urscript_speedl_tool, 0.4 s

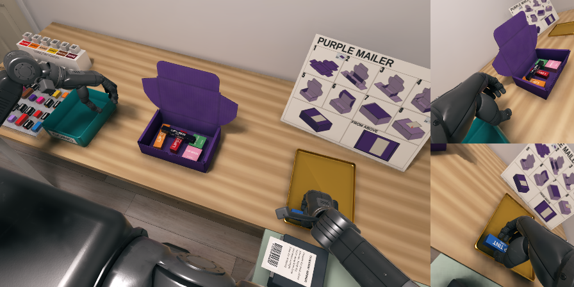R 262 729 261, 1 100 0, 30 0 95, 29, tips 15 25 124, 21 69 125, 4 69 125, -13 69 121, -28 71 110. L -318 610 556, 26 96 -9, -75 14 -64, 36, tips 15 -21 124, 21 -72 125, 4 -72 125, -12 -73 122, -28 -75 109. Base. Camera 754, 1 83 56, 100 -2 0

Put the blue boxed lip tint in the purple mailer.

speedl(in_tool([0.000, 0.000, 0.000, 0.00, 0.00, 0.00]), a=5) # right
rq_move(242) # right
set_thumb([0.000, 0.004, 0.001]) # right
set_index([0.000, -0.005, 0.000]) # right
set_middle([0.000, -0.011, 0.000]) # right
set_ring([0.000, -0.015, 0.000]) # right
set_little([0.002, -0.017, 0.000]) # right
speedl(in_tool([0.000, 0.000, 0.000, 0.00, 0.00, 0.00]), a=5) # left
rq_move(159) # left
set_thumb([0.000, 0.000, 0.000]) # left
set_index([0.000, 0.000, 0.000]) # left
set_middle([0.000, 0.000, 0.000]) # left
set_ring([0.000, 0.000, 0.000]) # left
set_little([0.000, 0.000, 0.000]) # left
set_base([0.000, 0.000, 0.000])
